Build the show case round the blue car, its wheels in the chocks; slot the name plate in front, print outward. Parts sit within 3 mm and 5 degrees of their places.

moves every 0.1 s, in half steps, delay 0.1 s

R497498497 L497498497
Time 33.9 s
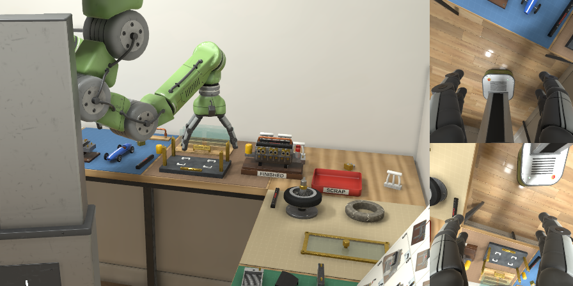C519 R498630616500600500401500487126t518426647i518574647m482574647r482426647e452595560 L390630659500600500599500513126t518574647i518426647m482426647r482574647e365582587

B502499499
B508495496
B517489491
L503502503 B525483487
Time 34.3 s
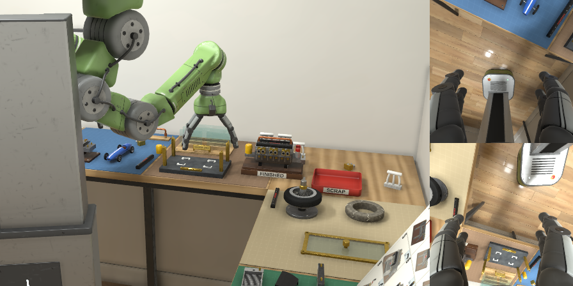C519 R499629616500600500401500487126t518426647i518574647m482574647r482426647e453595561 L390629660500600500599500513126t518574647i518426647m482426647r482574647e365582589

B533479483
B540474479
B546470476
B550467473
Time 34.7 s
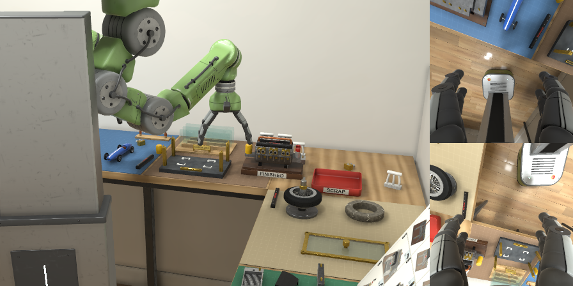C519 R509629625500600500400500492126t518426647i518574647m482574647r482426647e461595573 L404629674500600500600500508126t518574647i518426647m482426647r482574647e375582604

R501500499 B553464471
B555463470
L500498497 B557462470
B557462470
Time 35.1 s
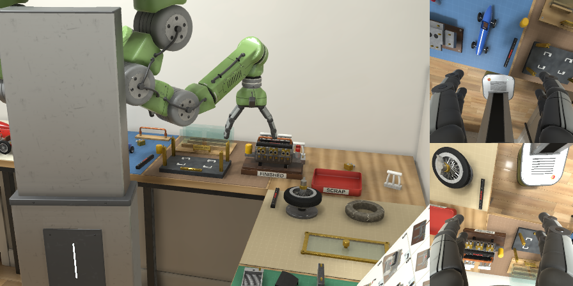C519 R529630640500600500400500500126t518426647i518574647m482574647r482426647e477595591 L428630697500600500600500500126t518574647i518426647m482426647r482574647e394582630

B555463471
B552466472
B549468474
B543472477
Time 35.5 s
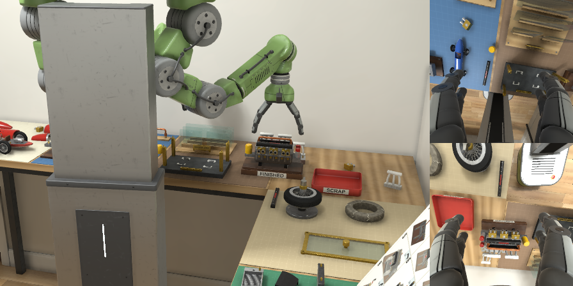C519 R555630655500600500400500510126t518426647i518574647m482574647r482426647e495595609 L459630722500600500599500490126t518574647i518426647m482426647r482574647e415582655

B536476481
B530480484
B522485488
B514491492
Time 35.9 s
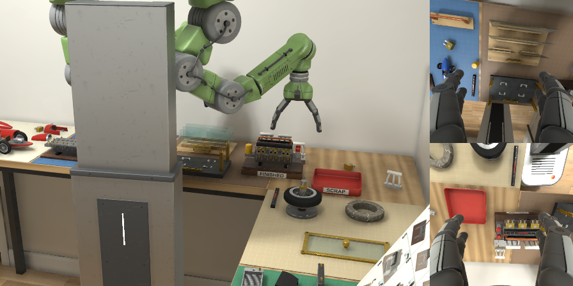C519 R569630662500600500401500515126t518426647i518574647m482574647r482426647e508595620 L477630734500600500599500485126t518574647i518426647m482426647r482574647e431582671

B506497497
hold
hold
hold
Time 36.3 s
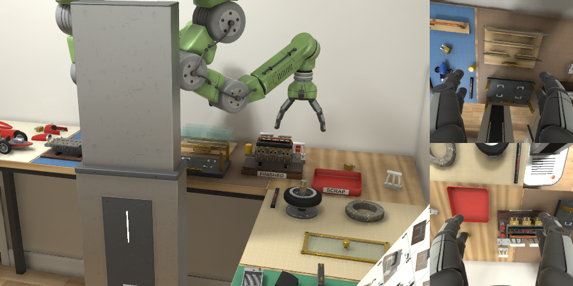C519 R571630663500600500401500516126t518426647i518574647m482574647r482426647e511595623 L480630736500600500599500484126t518574647i518426647m482426647r482574647e435582674

hold
hold
hold
hold
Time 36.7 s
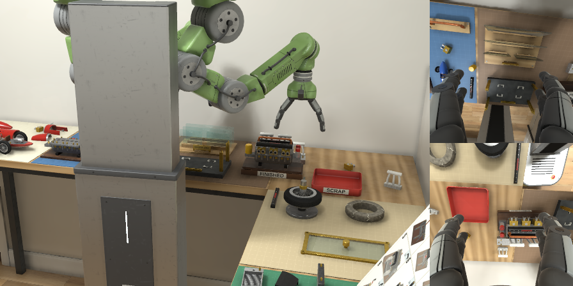C519 R571630663500600500401500516126t518426647i518574647m482574647r482426647e511595623 L480630736500600500599500484126t518574647i518426647m482426647r482574647e435582674

hold
hold
hold
R510498524t500505500i500495500m500495500r500505500 L473498512500494500500
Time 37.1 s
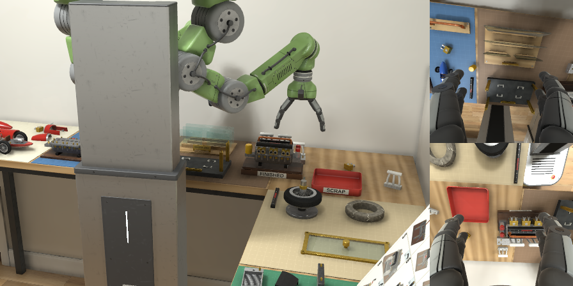C519 R571630663500600500401500516126t518426647i518574647m482574647r482426647e511595623 L480630736500600500599500484126t518574647i518426647m482426647r482574647e435582674

R520500555500498500500t500511500i500489500m500489500r500511500 L446500527500486500500
R517500585500490500500t500511500i500489500m500489500r500511500 L422500541500480500500
R504500599500482500500t500510499i500489499m500489499r500511499e537488548 L409500548500478500500e481502510
R479498594501472498500t500507500i500489500m500489500r500511500 L400498547500476500500e462500518
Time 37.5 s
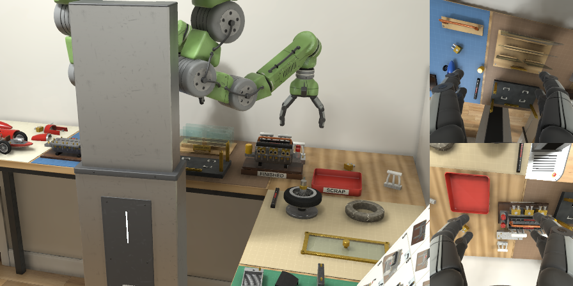C519 R574630673499600500401499513112t518436647i518564647m482564647r482436647e517595629 L471630741500600500600500492126t518574647i518426647m482426647r482574647e431582676

R456498578503464499500t500505500i500489500m500489500r500511500 L398498543500474500500
R440500562503460499500t500505500i500488500m500488500r500512500 L394498537500474500500
R436500553503460499500t500506500i500489500m500489500r500511500 L395496535502476501500
R433502550501460498500t500508500i500489500m500489500r500511500 L396498531502476501500
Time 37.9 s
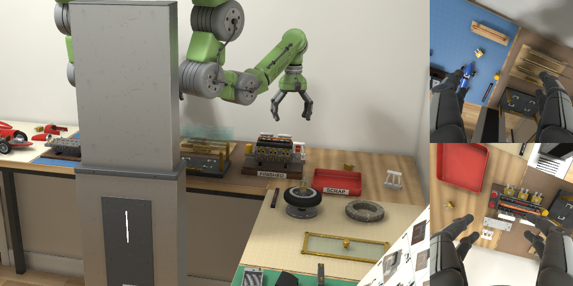C519 R566630692500600499401500486088t518445647i518549647m482549647r482451647e519593636 L447630751501600499599500513126t518574647i518426647m482426647r482574647e423582680

R432502547500462500500t500508500i500488500m500488500r500512500 L395500528500476500500
R432502544502462501500t500509500i500488500m500488500r500512500 L393500523499476502500
R429500540502460501500t500509500i500488500m500488500r500512500 L393500518499474502500
R427500537502460501500t500509500i500495500m500495500r500505500 L392498513502474501500
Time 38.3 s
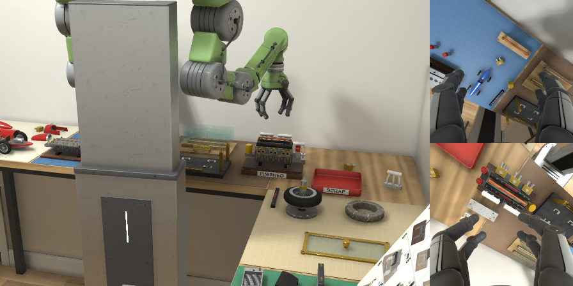C519 R552631702500600500409500459064t518455647i518535647m482535647r482465647e515593638 L425630757500600499595500530126t518574647i518426647m482426647r482574647e414582682

R426502534502462501500t500510500i500495500m500495500r500505500 L390498507502476501500
R423502530500462500500t500512500 L390498500502476501500
R423500528500462500500t500505499i500489498m500489498r500511498e482492508 L392498497499476502500e477504501
R423500523502460501500t500501500i500499500m500499500r500501500 L392498492499476502500
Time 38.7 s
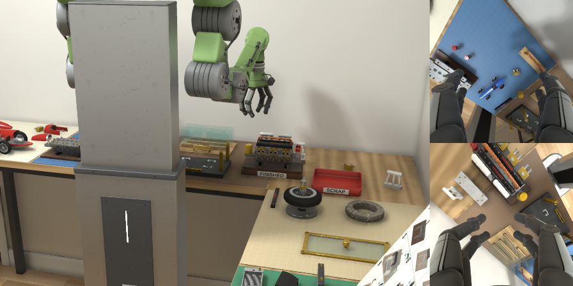C519 R536632709501600499424500435045t518468647i518530647m482530647r482470647e511593640 L402630759501600500588499547126t518574647i518426647m482426647r482574647e405582683

R422502520501460503500t500502500i500498500m500498500r500502500 L392498488500474500500
R421504518499462502500i500504501m500504501r500496501 L392500481500474500500
R419502514500462500500 L395500475501476503500
R419502510502462501500i500502500m500502500r500498500 L397498472501476503500
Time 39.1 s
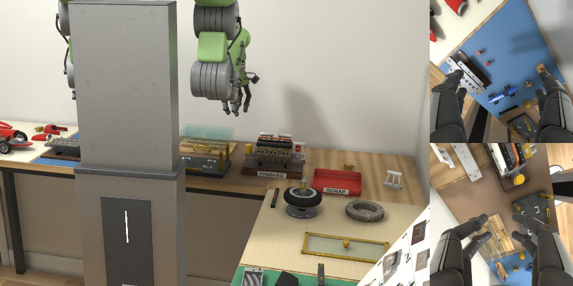C519 R519632714501600499446500416041t518470647i518527647m482527647r482473647e507592641 L379630756501600500578500563126t518574647i518426647m482426647r482574647e396583683

R419502505501460503500 L397498467500476500500
R419502505501460503500 L396498465500474500500
R419502505500462500500 L400500465499476502500
R419502505500462500500 L415498468499480502500
